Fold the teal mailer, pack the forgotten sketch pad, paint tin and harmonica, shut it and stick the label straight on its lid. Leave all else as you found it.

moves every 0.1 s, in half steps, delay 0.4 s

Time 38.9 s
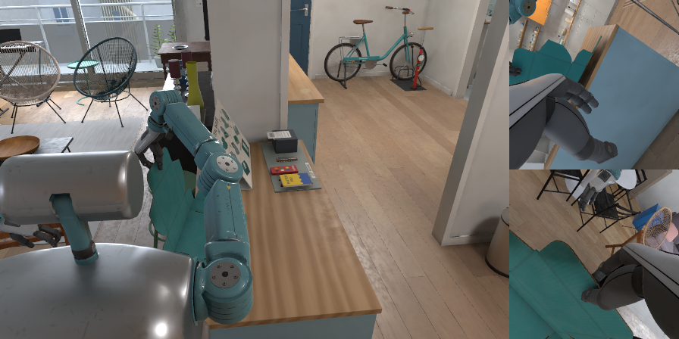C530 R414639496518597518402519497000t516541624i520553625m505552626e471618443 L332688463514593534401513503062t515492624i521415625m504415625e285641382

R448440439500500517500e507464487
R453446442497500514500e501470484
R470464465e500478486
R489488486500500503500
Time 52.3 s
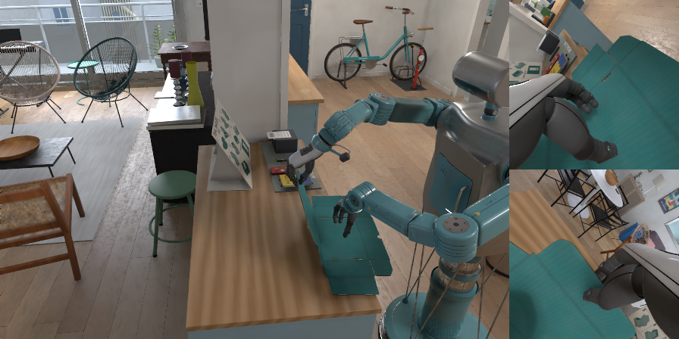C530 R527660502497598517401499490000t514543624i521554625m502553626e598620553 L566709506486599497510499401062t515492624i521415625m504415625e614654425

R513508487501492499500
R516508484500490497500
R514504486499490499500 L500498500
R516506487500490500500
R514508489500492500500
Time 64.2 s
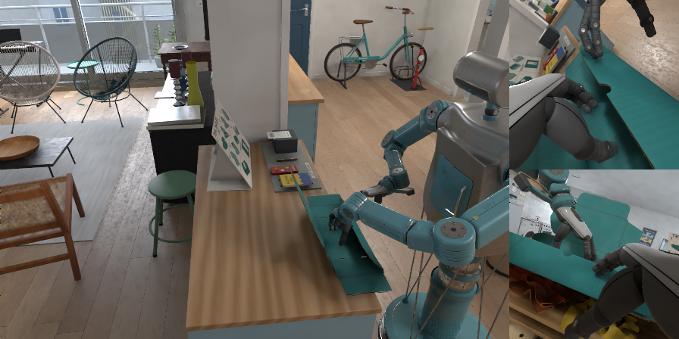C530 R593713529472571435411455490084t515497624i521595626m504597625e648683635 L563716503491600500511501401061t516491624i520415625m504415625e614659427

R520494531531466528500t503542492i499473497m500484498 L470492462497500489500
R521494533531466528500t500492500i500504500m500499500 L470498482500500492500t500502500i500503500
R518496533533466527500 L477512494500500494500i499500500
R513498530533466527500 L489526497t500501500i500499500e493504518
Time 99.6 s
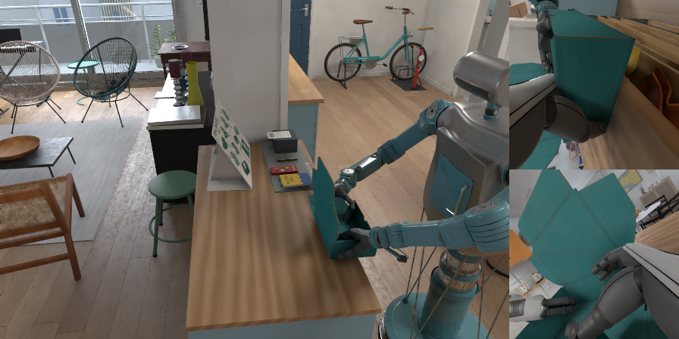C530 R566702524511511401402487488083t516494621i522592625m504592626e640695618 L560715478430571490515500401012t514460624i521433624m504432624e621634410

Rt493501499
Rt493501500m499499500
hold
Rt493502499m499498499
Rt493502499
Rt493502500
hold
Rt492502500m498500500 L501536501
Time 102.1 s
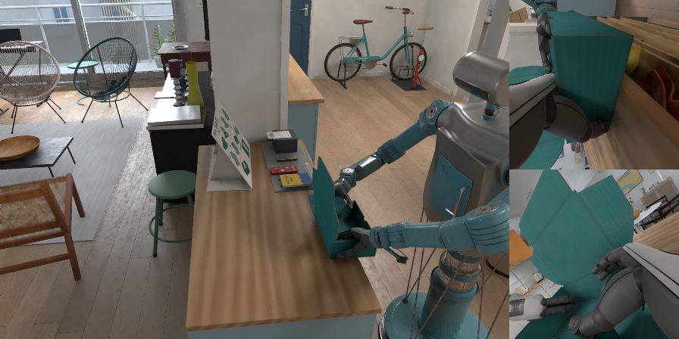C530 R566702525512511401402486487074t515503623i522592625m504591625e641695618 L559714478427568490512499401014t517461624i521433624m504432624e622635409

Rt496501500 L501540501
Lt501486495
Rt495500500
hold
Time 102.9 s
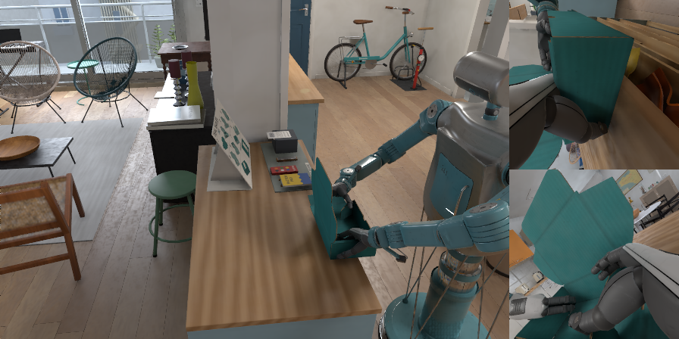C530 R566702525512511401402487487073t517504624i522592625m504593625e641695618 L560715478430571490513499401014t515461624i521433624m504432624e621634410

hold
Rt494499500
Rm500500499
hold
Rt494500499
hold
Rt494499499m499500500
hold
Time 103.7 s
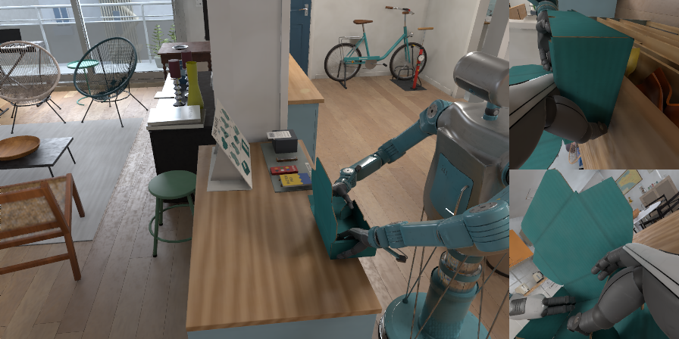C530 R566702525511511401402487487075t516502625i522592625m504592625e641695618 L560715478430571490513499401014t515461624i521433624m504432624e621634410

Rt494499500
Rt494499500m499501500
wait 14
L500536503
L500528503t501489496
R494508500 L500518503t501499499i500500501m500501501
R494502508t493500499 L500510503t500509500
R494496520 L500504503501506513500t500511500i500500501
R494490525m499501500 L500504500t499511500
R496484527t497500500m499501501e501488518 Lt500505500
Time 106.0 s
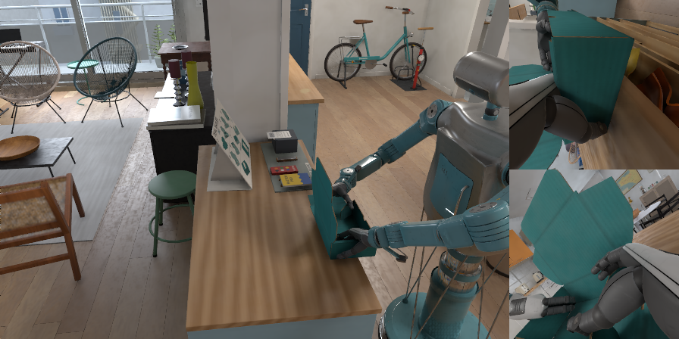C530 R566702525511511401402487487076t516501625i522592625m504592625e641695619 L560715478430571490513499401014t515462624i521433624m504432624e621633410

R496478524t501500500m500500501e499484521
R496476521t504500501m501499500
R499484513t505500500
hold
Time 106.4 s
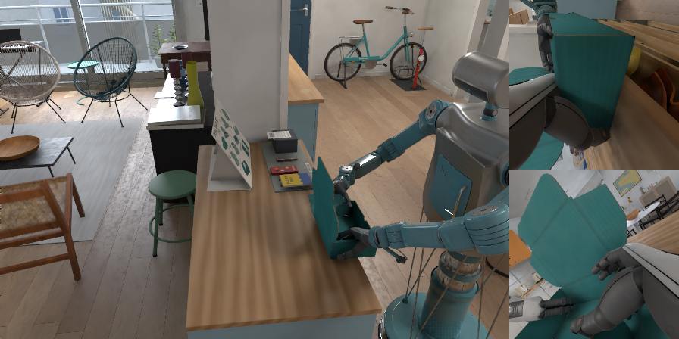C530 R565700529511511401402487487076t510502624i522592625m503593625e641693622 L559714479428568492511500401025t515473624i521433625m504433625e622635409

hold
R499502499
hold
hold
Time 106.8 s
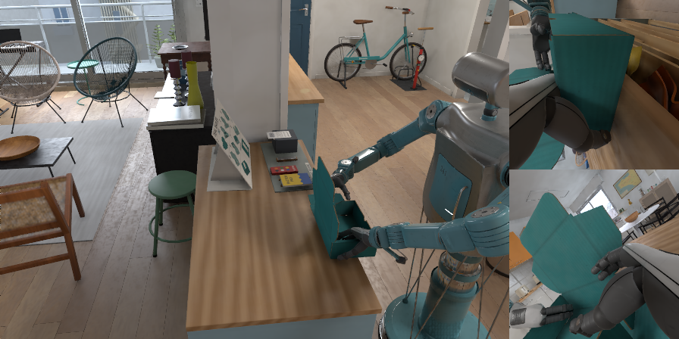C530 R565696533511510401402487487075t514502624i522592625m504592625e641691625 L559714479427568492510500401026t515474624i521433625m504433625e622635408

hold
R497502500
hold
R499502499
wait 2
R500488497514486517500t500507501i500493501m500495500
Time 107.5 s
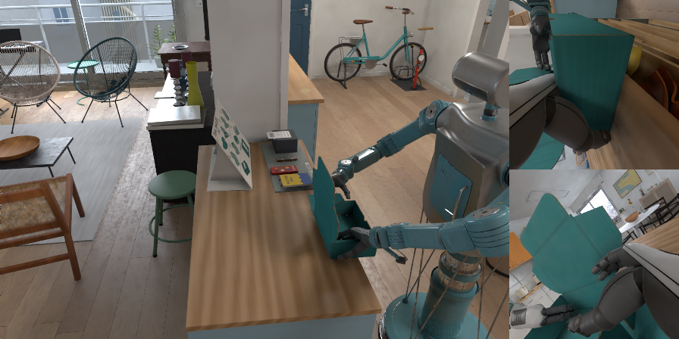C530 R565696533511510401402487487075t515502624i522592625m504592625e641691625 L559714479427568492511500401026t515474624i521433625m504433625e622635408

R501474496528474531500 L501506499
R501470496534470537500t500505500i500495500m500495500
R504470493534468537500t500504500m500499500 L500504497
R504468493535468538500t501514499i499492499m500496499
R504470493535468538500t500502500i500498500m500498500 L501504499
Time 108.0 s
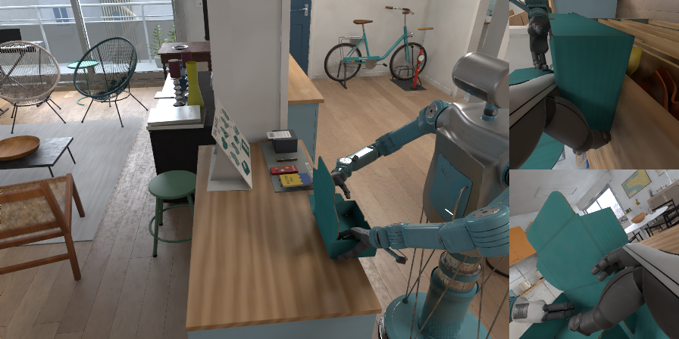C530 R565694533519522404406477476066t515506625i522587626m504588625e637687626 L559714479427568492511500401026t515474624i521433625m504433625e622635408

R506472492534468537500t500496500i500502500m500499500
R504474490534468537500m500501500e452454492 L501504499
R503478486534468537500e452456486
R501482484533468538500e455462477
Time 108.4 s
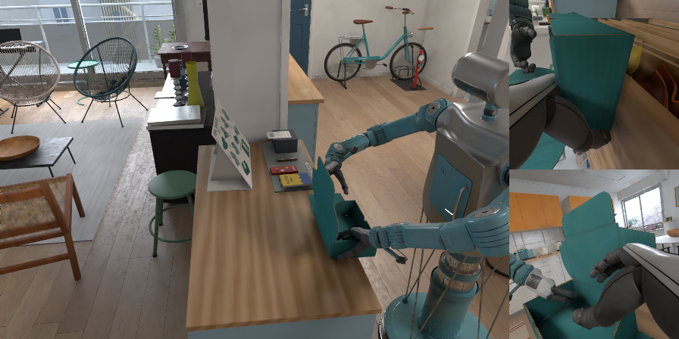C530 R567688532529552420423463448052t516516624i521581625m504584625e626677628 L559714479427567492511500401026t515474624i521433625m504433625e622635408

R499490482534470537500e456466473
R497494480534470537500e456466467
R496500479534468537500
R496502479534468537500
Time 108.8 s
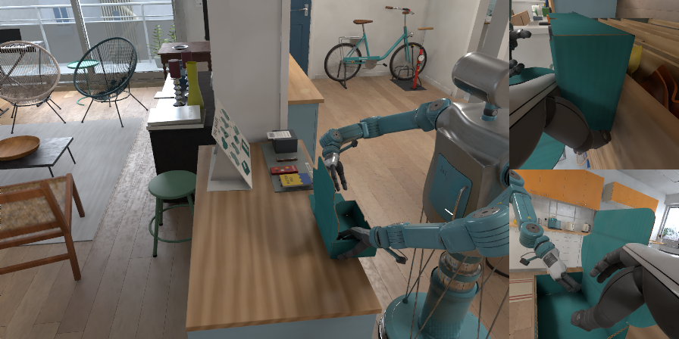C530 R567685530527578444450461422061t515509625i521585625m504585625e616668625 L559714479426567492511500401026t515474624i521433625m504433625e622635408

R497504477534470537500
R499504479533470535500
R499512482528472531500
R497522483524478524500
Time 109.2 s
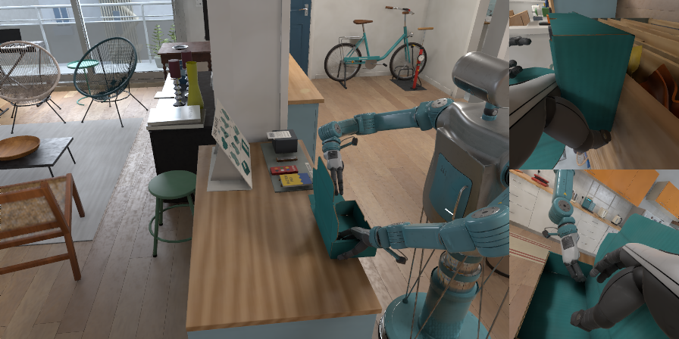C530 R566685527513595471480474405062t515509625i521585625m504585625e607661617 L559714479426567492511500401026t515474624i521433625m504433625e622635408

R497544483518484516500
R499562482514488506500
R500580486508494497500
R499586487504498493500
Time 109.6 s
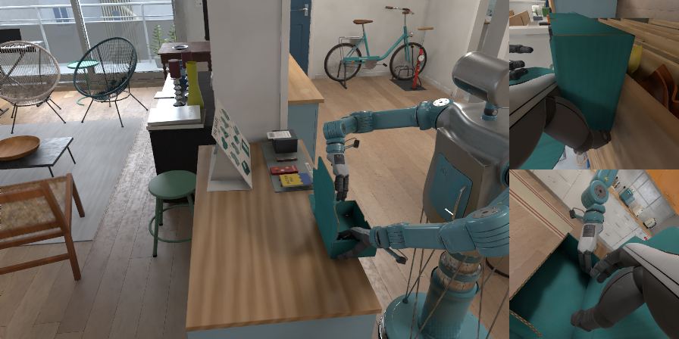C530 R565688523494600494504494400062t515509625i521585625m504585625e601657609 L559714479426567492511500401026t515474624i521433625m504433625e622635408

R500582492503500494500e506530486
R500572497e507524493
R500556500
R500542500
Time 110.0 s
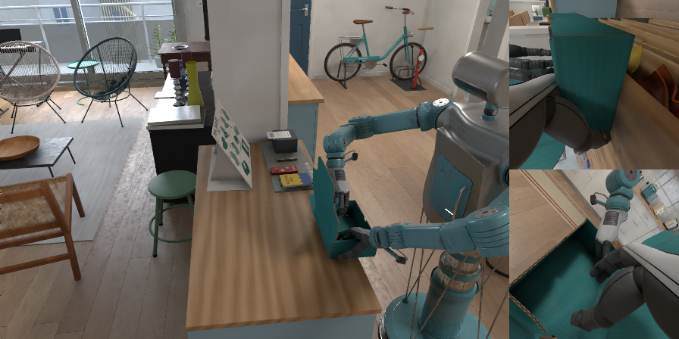C530 R565704521494600501510501400062t515509625i521585625m504585625e600662603 L559714479426567492511500401026t515474624i521433625m504433625e622635408

R500532500
R501530501
R501530504
R500530506i500503501
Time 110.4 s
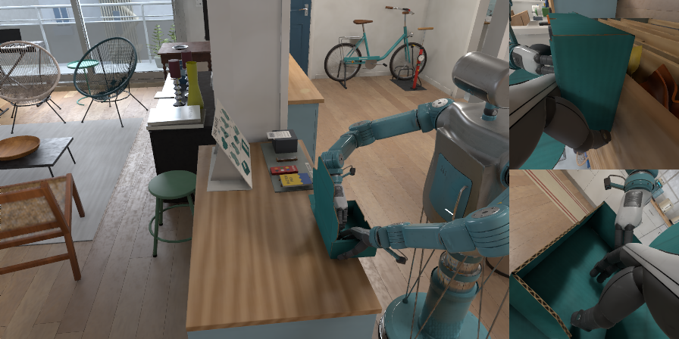C530 R565716520494600501510502400061t515509625i521585625m504585625e602667602 L559714479426567492510500401026t515474624i521433625m504433625e622635408

Ri500504501
R500530506 L499504499
Ri500505501
Le511524489
Ri500506501 Le520538480
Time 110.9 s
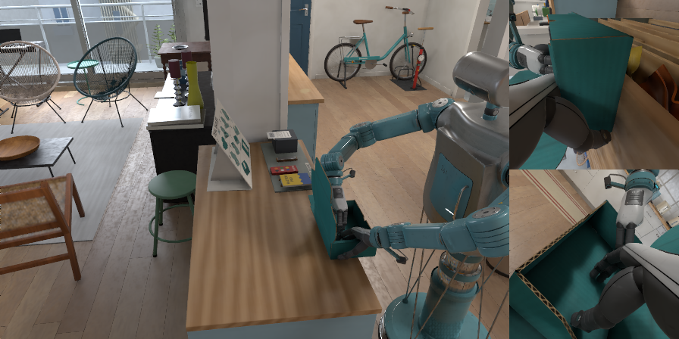C530 R565716519494600499510500400061t515508624i521583625m504585625e602668602 L560714479426567492511500401026t515474624i521433625m504433625e622636408

Le523546480
Rt500501500i500507500 Le524542479
Ri500508500 Le524544482
Le524546484
Ri500508500 Le525546486
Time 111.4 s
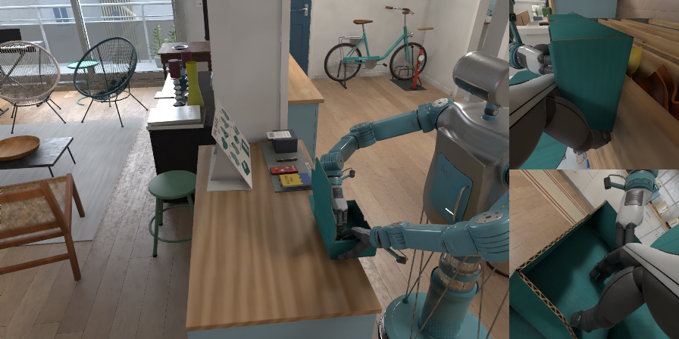C530 R565716520494600499510499400061t515508624i521583625m504585625e602668602 L560714479427567492511500401026t515474624i521433625m504433625e625641406

Le525546489
Ri500509500 Le525548492
L497504497e527550493
Le527550496
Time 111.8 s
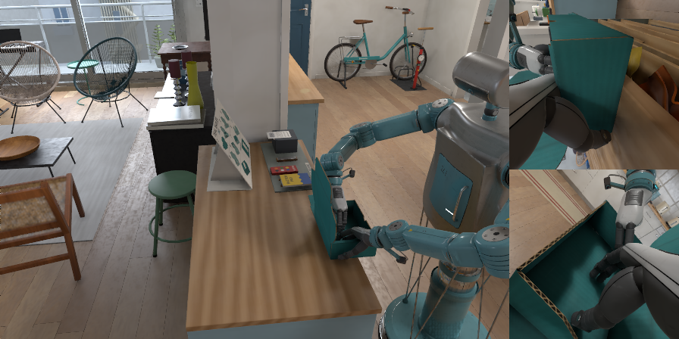C530 R565716520494600499510499400061t515509624i521583625m504585625e602668602 L560714479427568492510500401026t515474624i521433625m504433625e629649403

Ri500509500 Le528548497
Rt500499500i500510500 Le530552501
Le530554504
Le530556507
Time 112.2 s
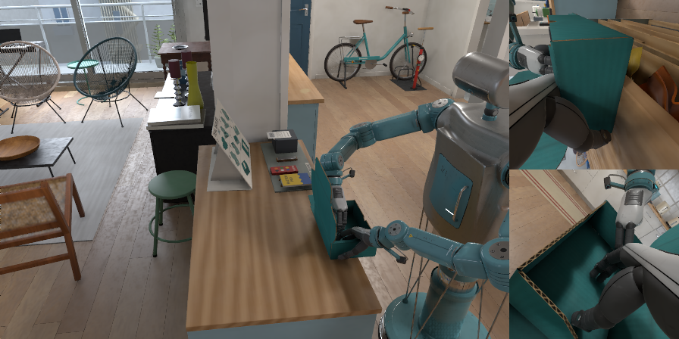C530 R565716520494600499510499400061t515509624i521584625m504585625e602668602 L560714479427568493510500401026t515474624i521433625m504433625e634658402

Le531556511
Ri500511500 Le531558517
Lt500502500i500497500m500498500e530556518
Rt500499501 L496504496499500501500t500508500i500492500m500492500e521538513
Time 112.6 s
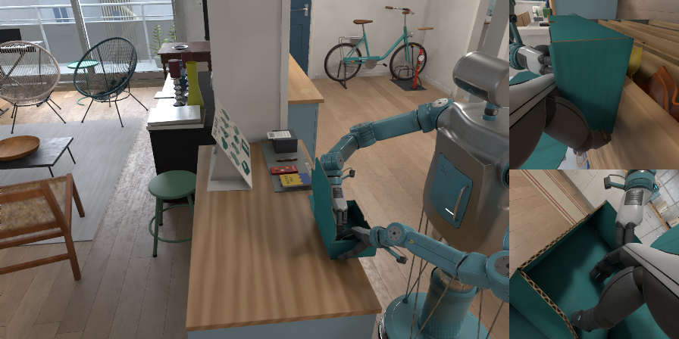C530 R565716520494600499510499400061t515509624i521584625m504585625e602668602 L560714479427567493510500401026t515474624i521433625m504433625e639668403

Rt500498501i500511500 L496502496t500513500i500487500m500487500e510514504
Ri500512500 Lt500516500i500485500m500485500e506504500
L499500496501500499500t500511500
L507484493503500483500
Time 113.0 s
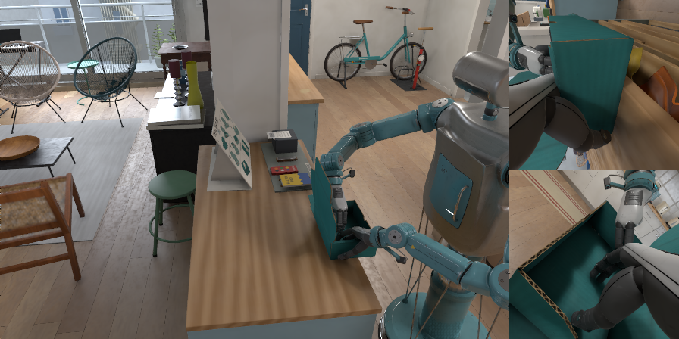C530 R565716520494600499510499400061t515509624i521584625m504585625e602668602 L560714479427567493510500400028t515475624i521431625m504431625e644678406

L517464492504500465500
Rt500497499i500513499 L521462490504500453500
Rt500496499 L518472487506500452500
L514480486506500452500
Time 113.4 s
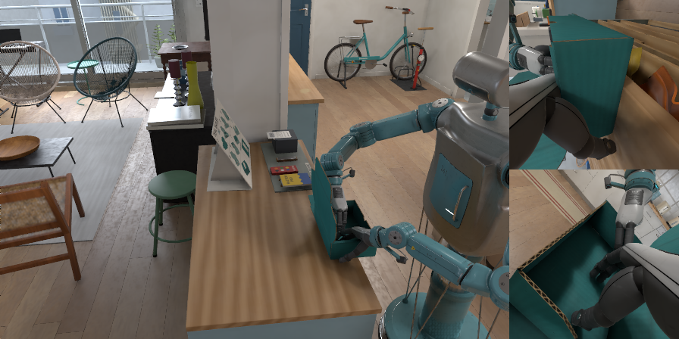C530 R565716520494600499510500400060t515510625i521584626m504585625e602668602 L560713479428569493510500400060t515490624i521416625m504416625e643677405

L514484486506500452500
Ri500513499 L514486486506500452500
Ri500514499 L516488487504502453500
L525492492503502463500
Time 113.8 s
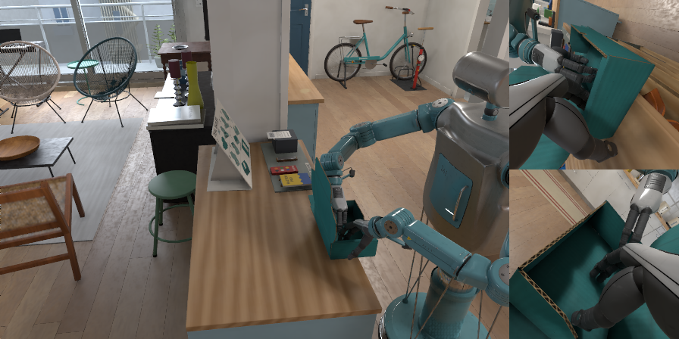C530 R565716520494600499510499401061t515509624i521584626m504585625e602668602 L566707477454589496510500401061t515491624i521415625m504415625e637668404

L538498496501500476500
Rt500496501 L551502500501498487500
L555506504
Ri500512499 L540506503
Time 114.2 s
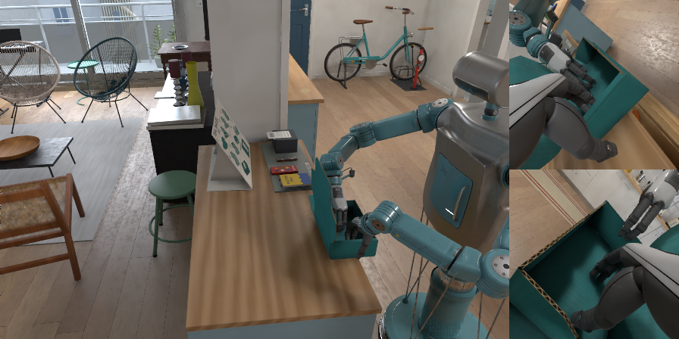C530 R565716520494600498510499401061t515509624i521584625m504585625e602668602 L571704474487599499509500400061t515491624i521415625m504415625e632665407

Rt501505500i500499500m500499500 L518504501
Rt501516499i500489501m500496500 L507502501
Rt502527496i500480500m500492499 L506502500
Rt502534494i499475500m500490499 L507502501
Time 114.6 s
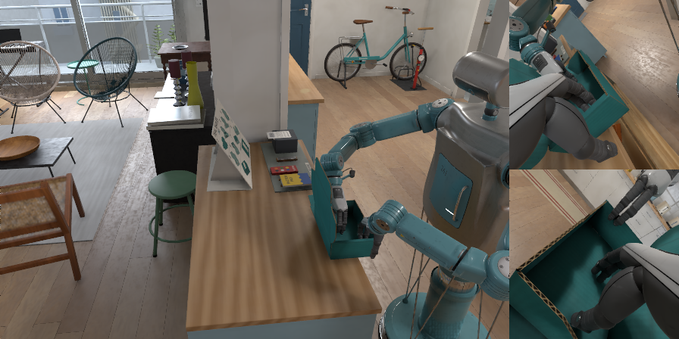C530 R565716519494600500510501400068t515507625i521594625m504585625e602668602 L583704474495600500510500400061t515491624i521415625m504415625e637665403

Rt502526496i499477499m500494499 L507502501
Rt499484502i500492500m500504501
Rt498472504i501497500m500509501
Rm500508501
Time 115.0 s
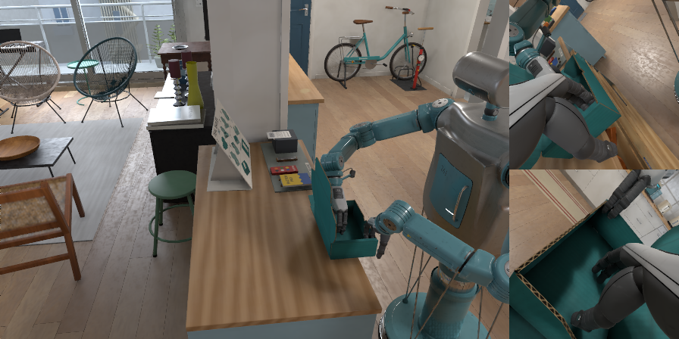C530 R565716519494600500510500400052t515518624i521592625m504579624e602668601 L586704475495600500510500400061t515491624i521415625m504415625e638665402

Rt499475502i501496501
Rt499475501
Rt500475500i500495501
Rt500478499i500494500
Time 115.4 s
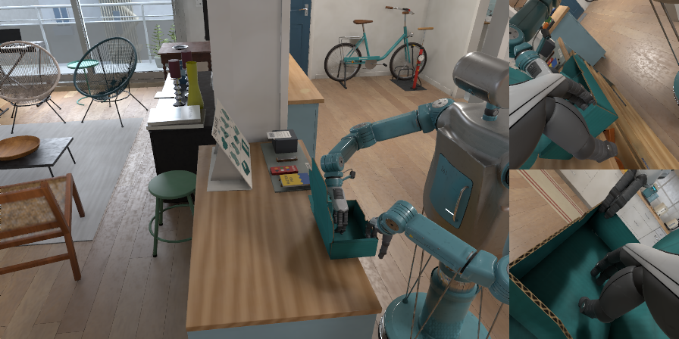C530 R565717518494600498510499400044t516526622i521587625m504583625e602668601 L587704475495600500510500400061t515491624i521415625m504415625e639665401

Rt501484499i500493500 L494502503
Rt500494499
Rt501498500i500491501
Rt500503501i500490501
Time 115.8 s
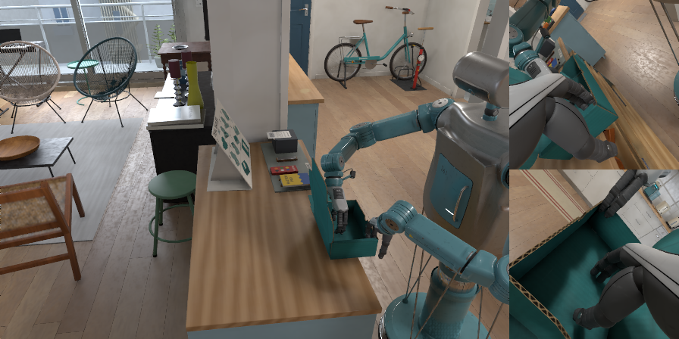C530 R565716519494600499510499400068t515504624i521589625m504585625e602668602 L587704475495600500510500400061t515491624i521415625m504415625e639665402

Rt500506501i500489501
Rt500508501i500488501 L484502504500500506500t500494500i500505500m500505500
Rt500510500 L458504511497500517500
Rt501511500i500486500 L441508514497500528500t500494500i500505500m500505500
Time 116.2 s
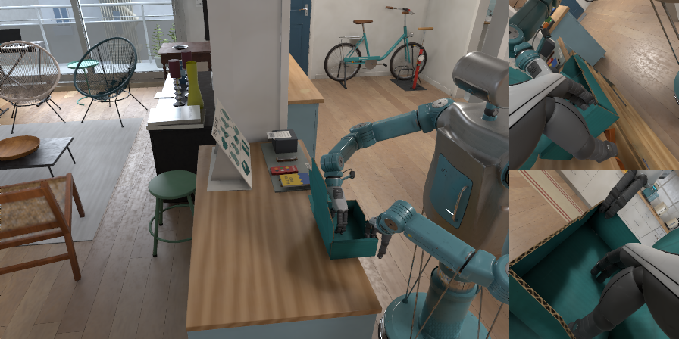C530 R565717519494600498510498400076t515496623i521589625m504585625e602668602 L586704475495600500510500400061t515491624i521415625m504415625e638666402

Rt501512500 L439512513496500535500t500496500i500505500m500505500
Rt501511500i499484499 L448518510496500541500t500496500i500505500m500505500
Rt501511500 L453524507496500544500t500496500i500505500m500505500
Ri499484499 L456526504494500545500t500496500i500505500m500505500
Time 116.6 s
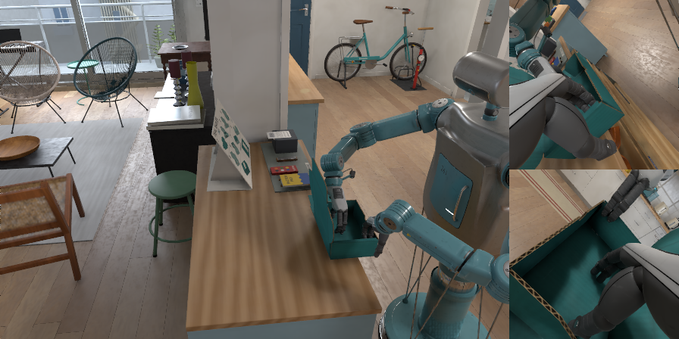C530 R565717519494600498510499400072t515500624i521590626m504585625e602668602 L580705477486599499510500400052t515487624i521419625m504419625e636667404

Rt501510501i500484500 L459526504496500547500t500496500i500505500m500504500
Rt501510501 L463528503496500547500t500496500i500505500m500505500
L466532500494500545500t500496500i500505500m500504500
L475526500497500537500t500496500i500505500m500504500
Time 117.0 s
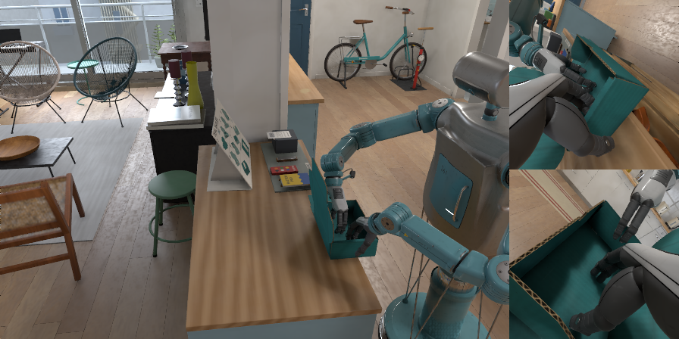C530 R565717519494600499510499400066t515506624i521587625m504585625e602668602 L568708478457590496510500400042t515482624i521425625m504425625e638671405

L486514500499500518500t500496500i500505500m500504500
Lt500495500i500505500m500504500
Rt500505500i500489500 Lt500495500i500505500m500504500
Lt500495500i500505500m500505500
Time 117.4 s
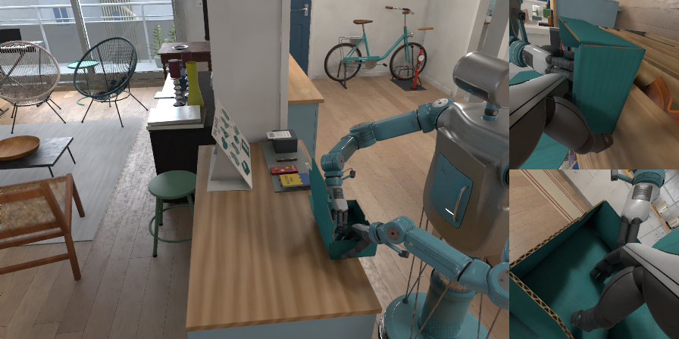C530 R565716519494600499510499400060t516509624i521584625m504585625e602668602 L560713479429571493510500400031t515477624i521432625m504431625e644678406

Rt499503500 Lt500495500i500505500m500505500
Rt499502500i500490500 Lt500495500i500505500m500505500
Rt499501500 Lt500495500i500505500m500505500
Ri501491499 L497506497500500500500t500495500i500506500m500505500
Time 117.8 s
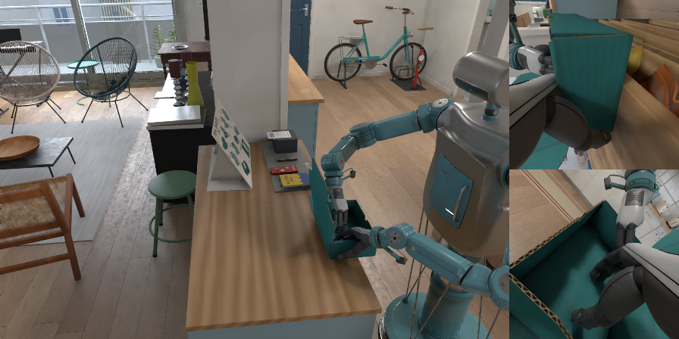C530 R565716519494600499510500400058t516512625i521583626m504585625e602668602 L559714479426567493510500400020t515472625i521438625m504436625e644678406

Rt499500500 Lt499495500i500500499m500505500
Rt499499500 Lt500499500i500503499m500501500
Rt498498500i500492500 L496510499500500497500t501486495i499511496m500504498
Ri500493500 L496516501500500494500t503475489i499519492m501508495
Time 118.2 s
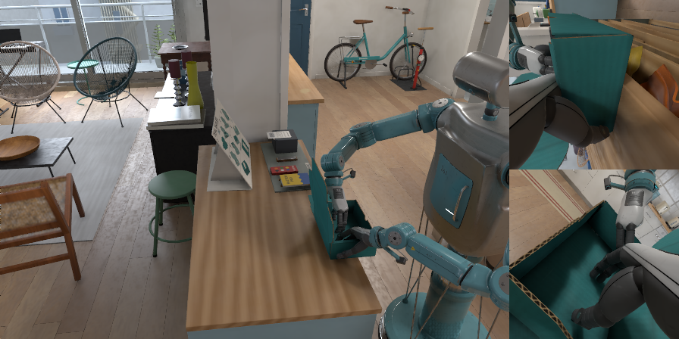C530 R565716519494600499510499400057t516512624i521583626m504585625e602668602 L559714479426567493510500400008t516466625i521443626m504442625e644678406

Rt498497500 L496524501
Ri501494500 L499530501499500499500t503479491i498514494m500506497
Rt498496500i501495501 L500536500497500500500t502481493i496511495m500504498
L500540500497500500500t502482494i496510496m500503499
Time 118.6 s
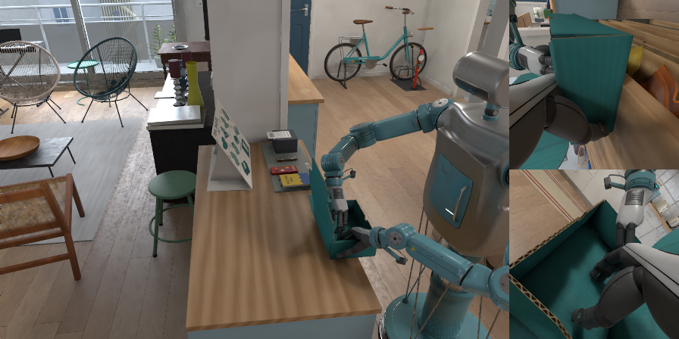C530 R565716519494600499509500400057t516511624i521583625m504585625e602668601 L559714479426567494510501400004t515464625i521445626m504444625e644678406

Rt498495500i501496501 L499542499t503483494
R494504500500500500500 L494504500500500500500t503484495i499509497
Rt498494500i501497500
Ri501498500
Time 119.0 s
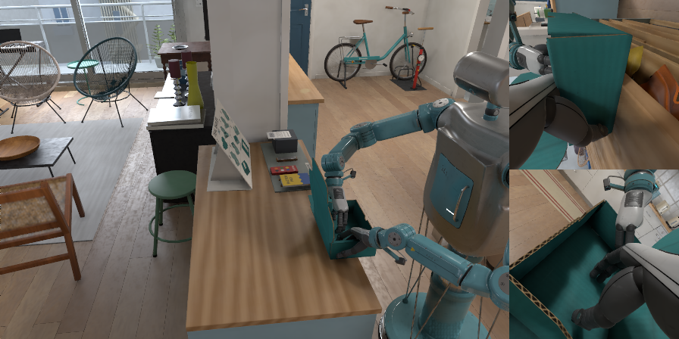C530 R565716519494600499509500400058t515511624i521583625m504585625e602668601 L559714479426567493510501401004t514465624i522447625m504446624e644679407

Ri500501500
Rt500500501
R500502503t501502500i500502500 Lt502487496i499509496m500503498
R500486503504500499500i500503500 Lt501494499i500504499m500501500
